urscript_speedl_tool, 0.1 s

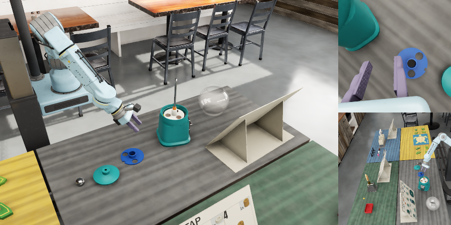R -115 747 922, 64 76 -9, -14 0 -99, 41. Base. Camera 879, 2 58 81, 100 -3 0

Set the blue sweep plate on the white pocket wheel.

speedl(in_tool([-0.135, 0.118, 0.030, 0.11, 0.03, -0.16]), a=5)
rq_move(95)
set_base([0.000, 0.000, 0.00])
